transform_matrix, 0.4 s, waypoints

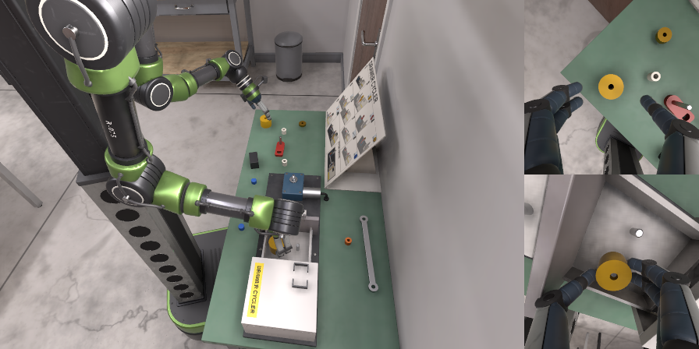R 284 -239 55, 1 -2 -100, 25 -97 2, 43, tips 0 -29 145, 12 30 147, -12 32 147. L 348 341 80, 31 14 -94, 38 -92 -1, 82, tips 0 50 146, 12 -49 147, -12 -49 147. Base. Camera 224 -687 901, 6 64 -76, 98 -18 -8
right matrix: 0.968 0.249 0.006 0.284 0.249 -0.968 -0.022 -0.239 0.000 0.023 -1.000 0.055; gripper: 0.043; thumb: 0.000 -0.029 0.145; index: 0.012 0.030 0.147; middle: -0.012 0.032 0.147
left matrix: 0.870 0.384 0.308 0.348 0.357 -0.923 0.141 0.341 0.339 -0.012 -0.941 0.080; gripper: 0.082; thumb: 0.000 0.050 0.146; index: 0.012 -0.049 0.147; middle: -0.012 -0.049 0.147
base: 0.000 0.000 0.000

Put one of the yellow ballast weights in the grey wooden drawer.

right matrix: 0.972 0.218 0.087 0.296 0.224 -0.973 -0.065 -0.251 0.070 0.082 -0.994 0.129; gripper: 0.047; thumb: 0.000 -0.032 0.145; index: 0.012 0.033 0.147
left matrix: 0.855 0.416 0.310 0.349 0.391 -0.910 0.139 0.341 0.340 0.002 -0.940 0.076
